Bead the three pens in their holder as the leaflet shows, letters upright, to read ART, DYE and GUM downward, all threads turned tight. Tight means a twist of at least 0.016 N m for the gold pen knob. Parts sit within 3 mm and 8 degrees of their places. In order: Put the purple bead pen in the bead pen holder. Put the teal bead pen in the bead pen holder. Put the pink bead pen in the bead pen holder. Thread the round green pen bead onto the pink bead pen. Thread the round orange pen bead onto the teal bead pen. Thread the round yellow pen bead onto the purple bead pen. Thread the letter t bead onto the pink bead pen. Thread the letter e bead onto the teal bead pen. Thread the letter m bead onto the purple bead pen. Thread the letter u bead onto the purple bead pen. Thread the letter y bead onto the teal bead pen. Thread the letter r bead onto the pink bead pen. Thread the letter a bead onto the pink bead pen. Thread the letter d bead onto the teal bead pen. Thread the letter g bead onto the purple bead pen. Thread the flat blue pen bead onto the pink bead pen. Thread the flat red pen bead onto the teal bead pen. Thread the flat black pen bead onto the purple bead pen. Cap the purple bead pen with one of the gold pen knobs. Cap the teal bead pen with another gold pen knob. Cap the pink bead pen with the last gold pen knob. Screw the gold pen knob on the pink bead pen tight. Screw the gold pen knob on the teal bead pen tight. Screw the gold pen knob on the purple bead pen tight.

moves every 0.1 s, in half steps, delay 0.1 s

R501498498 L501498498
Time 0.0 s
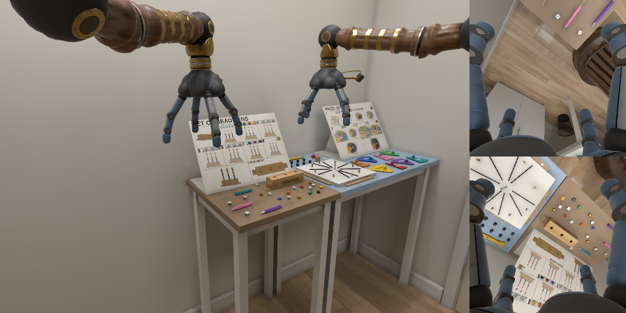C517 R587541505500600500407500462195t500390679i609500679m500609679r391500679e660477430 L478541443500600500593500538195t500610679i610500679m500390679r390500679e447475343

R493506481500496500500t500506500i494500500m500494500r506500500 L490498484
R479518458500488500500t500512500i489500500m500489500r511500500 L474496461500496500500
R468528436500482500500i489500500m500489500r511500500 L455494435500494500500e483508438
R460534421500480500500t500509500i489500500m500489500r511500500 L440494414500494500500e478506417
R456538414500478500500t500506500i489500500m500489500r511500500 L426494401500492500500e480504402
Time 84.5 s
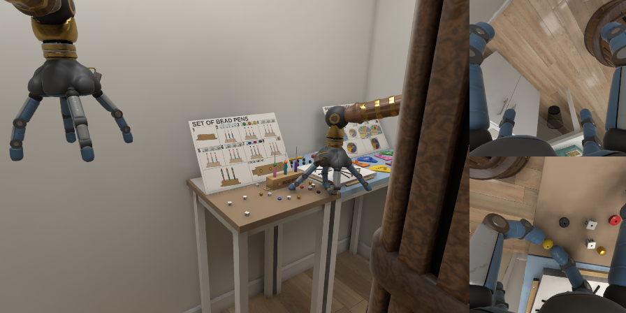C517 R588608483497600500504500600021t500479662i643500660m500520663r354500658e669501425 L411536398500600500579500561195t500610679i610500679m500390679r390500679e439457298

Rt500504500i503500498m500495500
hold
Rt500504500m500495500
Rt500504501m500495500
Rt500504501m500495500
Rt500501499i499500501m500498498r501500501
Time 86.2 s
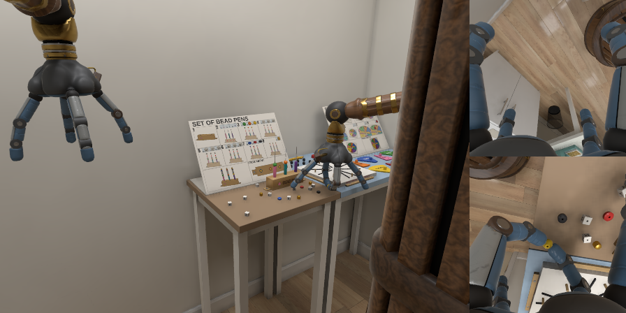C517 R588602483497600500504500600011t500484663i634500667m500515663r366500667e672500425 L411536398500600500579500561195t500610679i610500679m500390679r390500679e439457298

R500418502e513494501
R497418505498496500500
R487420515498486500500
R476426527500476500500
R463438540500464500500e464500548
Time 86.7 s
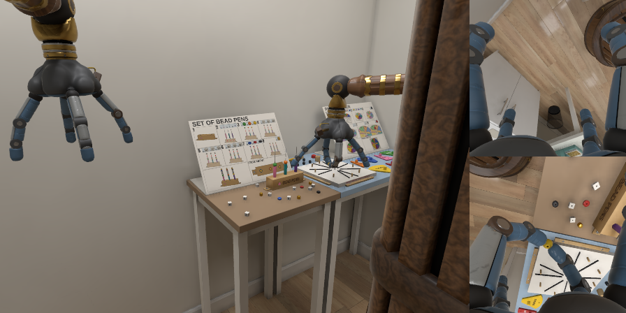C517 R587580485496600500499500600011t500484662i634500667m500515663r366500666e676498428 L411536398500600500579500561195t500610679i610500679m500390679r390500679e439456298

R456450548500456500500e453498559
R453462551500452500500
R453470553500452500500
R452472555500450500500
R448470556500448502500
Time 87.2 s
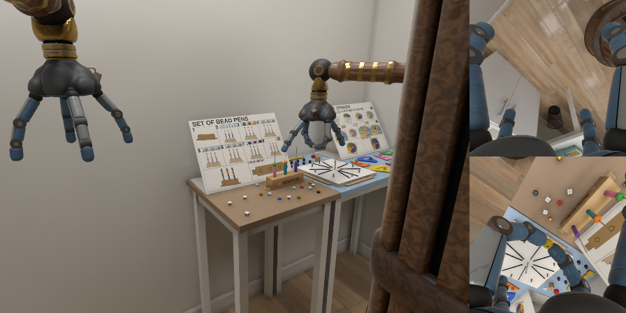C517 R575568498497600497459501591011t500484662i634500667m500515663r366500666e666495446 L411536398500600500579500561195t500610679i610500679m500390679r390500679e439457298

R450474556502450501500
R461492543502462501500
R476506527501476504500
R492506510501488504500
hold
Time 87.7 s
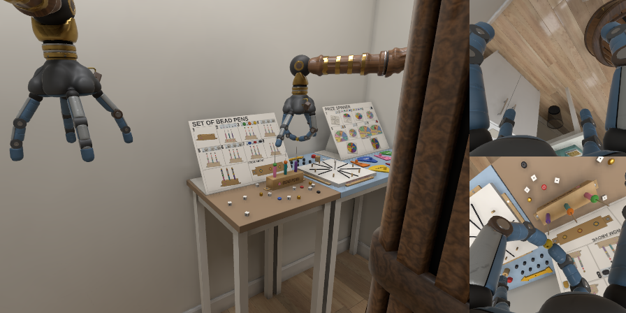C517 R562564511499600496427502569011t500484662i634500667m500515663r366500666e656486465 L411536398500600500579500561195t500610679i610500679m500390679r390500679e439457298

hold
hold
hold
hold
hold
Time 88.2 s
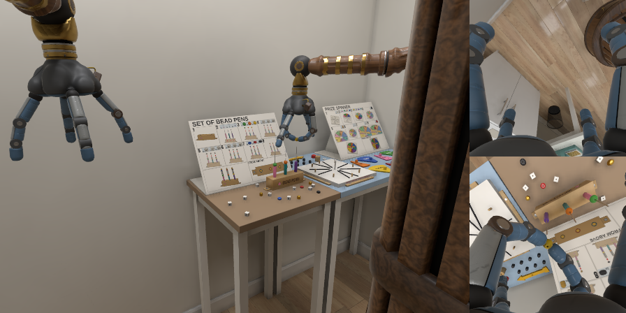C517 R562564511498600497426500567011t500484662i634500667m500515663r366500666e656486465 L411536398500600500579500561195t500610679i610500679m500390679r390500679e439456298

R504512499
R504522499e493500504
R504522499e493498504
R502516500
R502512500
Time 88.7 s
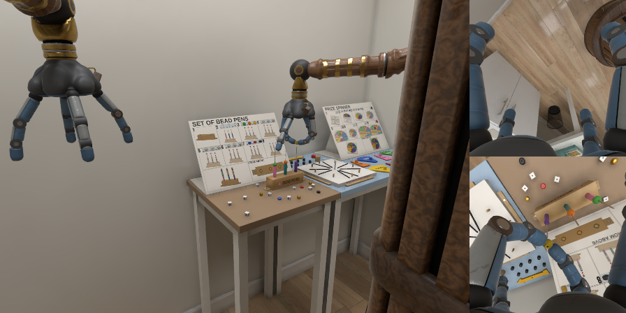C517 R562568511498600497426501567011t500484662i634500667m500515663r366500666e656486465 L411536398500600500579500561195t500610679i610500679m500390679r390500679e439456298

R501510498
R501506498
hold
hold
R504512499
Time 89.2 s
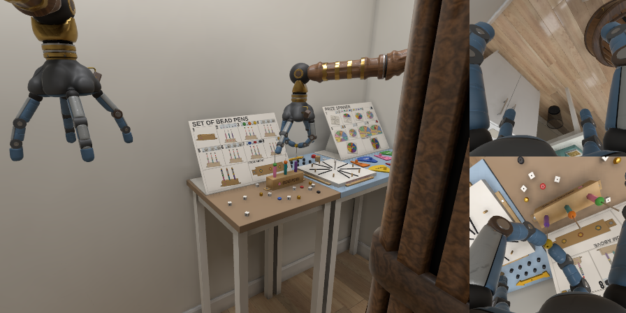C517 R562571511498600497426500567011t500484662i634500667m500515663r366500666e655486464 L411536398500600500579500561195t500610679i610500679m500390679r390500679e439456298

R504528499
R501536498
R502534500
R504532499
R504532499
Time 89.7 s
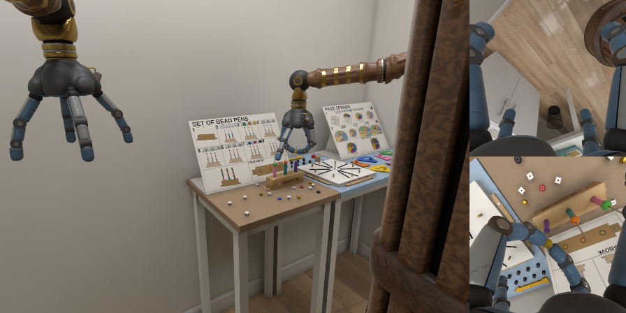C517 R562578511498600497426501567011t500484662i634500667m500515663r366500666e653488463 L411536398500600500579500561195t500610679i610500679m500390679r390500679e439456298

R504532499
R504530499m500499500
R501516498t500501500
R501504498t500499500m500501500
Rt500498500
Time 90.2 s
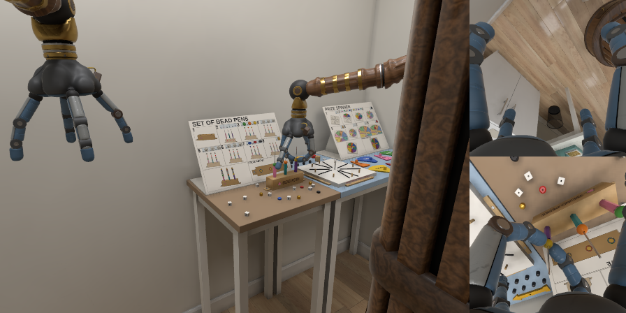C517 R562586511498600497426501567011t500484662i634500667m500515663r366500666e651489461 L411536398500600500579500561195t500610679i610500679m500390679r390500679e439456298

Rt500497500m500502500
Rt500497500m500503500
Rt500497500i501500499m500504500r499500500
Rt500499500i506500496r494500496
Ri509500493r492500494
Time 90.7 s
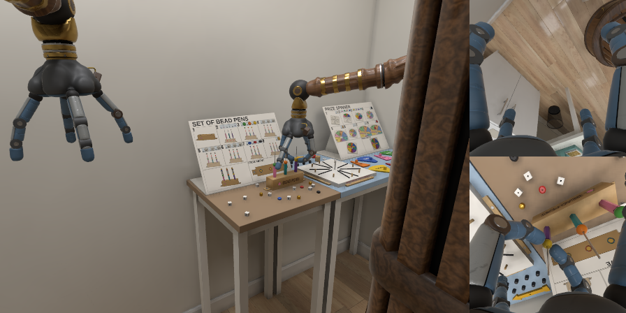C517 R562586511498600497426500567018t500480663i634500667m500518663r366500666e651489461 L411536398500600500579500561195t500610679i610500679m500390679r390500679e439456298

Ri509500493r492500493
Ri506500495r493500495
Ri504500497
hold
R502494500i501500499r499500499e499494511
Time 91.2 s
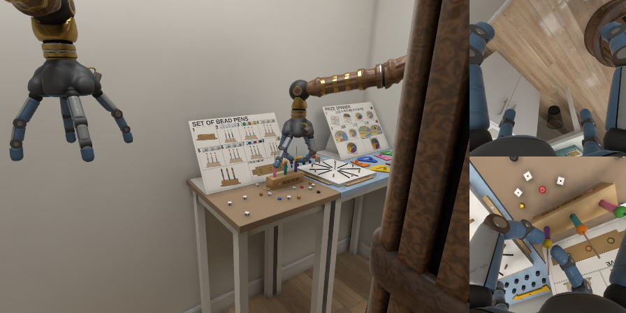C517 R562586511498600497426500567020t500480663i645500659m500520663r355500658e651489461 L411536398500600500579500561195t500610679i610500679m500390679r390500679e439456298

R502472500e505490513
R504446499e512488514
R504424499i503500497e516486515
R507412496e518484516
R524416490501500498500e531486507
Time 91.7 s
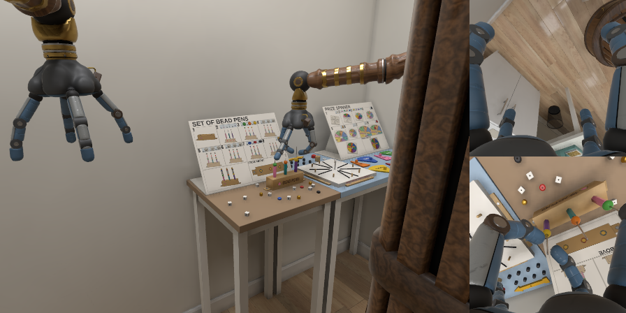C517 R562575511497600497426500567020t500480663i642500661m500520663r354500657e655487463 L411536398500600500579500561195t500610679i610500679m500390679r390500679e439456298

R543428481503500495500e540488496
R549448480e541492492
R541466484501500498500
R524484490i504500496
R509494496
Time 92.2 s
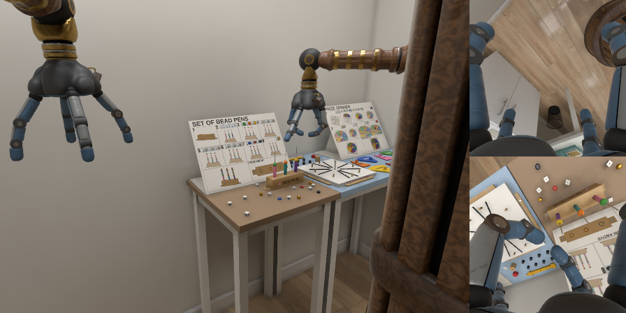C517 R571558507499600500426499567020t500480663i643500660m500520663r354500657e666485461 L411536398500600500579500561195t500610679i610500679m500390679r390500679e439457298

hold
hold
Rt500499500i503500497m500501500
Rt500489508i498500501m500511507r505500504
Rt500466517i487500509m500535517r516500512
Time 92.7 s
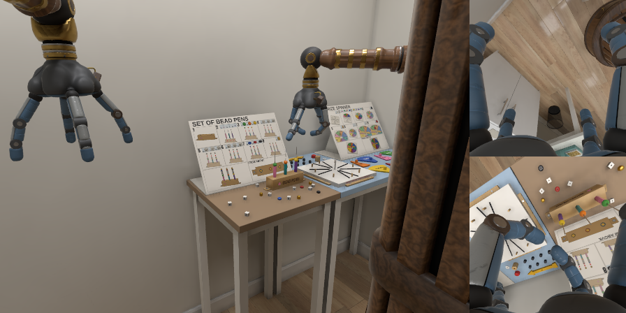C517 R572558507500600500426500567020t500480663i643500660m500520663r354500657e666485461 L411536398500600500579500561195t500610679i610500679m500390679r390500679e439457298

Rt500436519i476500514m500569518r528500518
Rt500430510i478500512m500575509r531500517
Rt500445499i483500507m500554500r523500511
Rt500469495i490500503m500530495
Rt500487497
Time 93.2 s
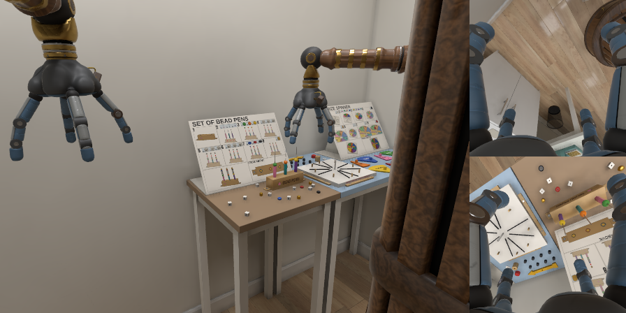C517 R572558507500600500426500567175t500403682i615500677m500598682r386500677e666485461 L411536398500600500579500561195t500610679i610500679m500390679r390500679e439457298

hold
hold
R506496492t500506500i497500500m500498500r504500501
R509496487t500511500i492500500m500492500r510500501
R508496490t500512500i488500500m500488500r513500500
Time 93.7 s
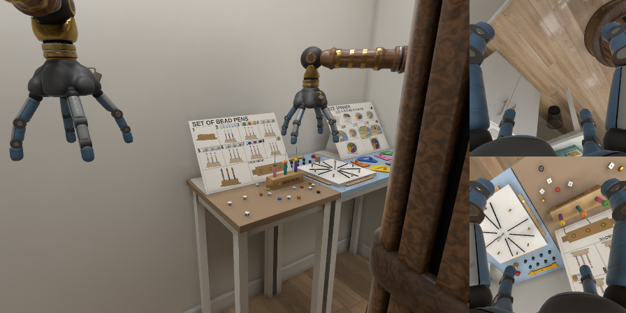C517 R573557506500600500426500567195t500391679i609500679m500609679r391500679e667485461 L411536398500600500579500561195t500610679i610500679m500390679r390500679e439457298

Rt500509500i489500500m500489500r511500500
Rt500506500i489500500m500489500r510500500
R502500500t500505500i489500500m500489500r511500500
Rt500504500i489500500m500489500r511500500
Rt500506500i489500500m500489500r511500500
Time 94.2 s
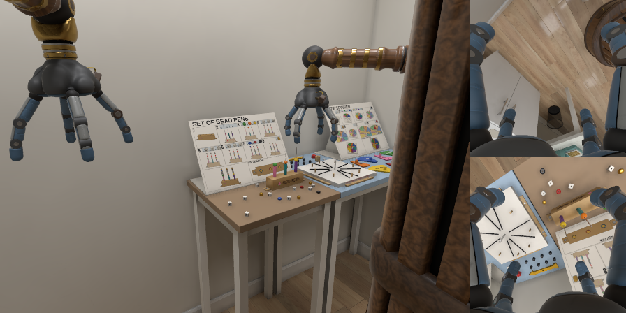C517 R573557505500600500426500567165t500406679i592500679m500591679r408500679e667485460 L411536398500600500579500561195t500610679i610500679m500390679r390500679e439457298

Rt500507500i489500500m500489500r511500500
Rt500508500i488500500m500489500r511500500
Rt500508500i488500500m500489500r511500500
Rt500509500i488500500m500489500r511500500e490510492
Rt500509500i488500500m500488500r512500500e485522479
